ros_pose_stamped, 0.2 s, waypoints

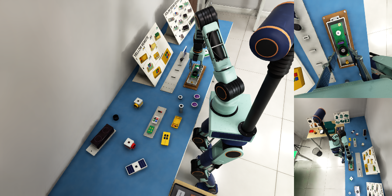R 195 -420 884, 0 -1 -100, -97 24 -1, 49. Base. Camera 230 797 2036, 18 -61 -77, -98 -19 -8
pose: {position: {x: 0.1955, y: -0.4200, z: 0.8836}, orientation: {x: 0.618, y: -0.786, z: 0.004, w: 0.001}}
gripper: {position: 0.0488}
base: {forward: 0.0000, left: 0.0000, turn_left: 0.000}

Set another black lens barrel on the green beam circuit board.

pose: {position: {x: 0.2237, y: -0.3936, z: 0.8875}, orientation: {x: 0.618, y: -0.786, z: 0.003, w: 0.001}}
gripper: {position: 0.0557}
base: {forward: -0.0002, left: 0.0001, turn_left: 0.000}
